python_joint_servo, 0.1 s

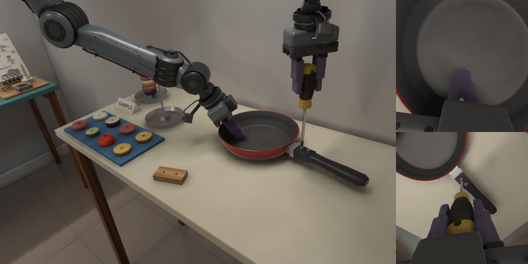R joints 71 44 -96 84 -69 -11 67, 495 -289 209, 1 0 -100, 89 -46 0, 33. L joints 13 -7 -44 54 -2 -37 7, 455 -103 21, 39 -33 -86, -65 -76 0, 0. Torso joints 693. Base. Camera -15 -672 475, 43 74 -51, 82 -56 -12
right.servo_j([1.247, 0.769, -1.682, 1.473, -1.206, -0.199, 1.162])
right.gripper.move(0.033)
left.servo_j([0.224, -0.114, -0.774, 0.947, -0.034, -0.652, 0.119])
left.gripper.move(0.000)
torso.move(0.693)
base.move(0.000, 0.000, 0.000)

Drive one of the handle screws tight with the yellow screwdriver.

right.servo_j([1.291, 0.769, -1.753, 1.484, -1.172, -0.166, 0.694])
right.gripper.move(0.023)
left.servo_j([0.226, -0.117, -0.774, 0.929, -0.033, -0.645, 0.120])
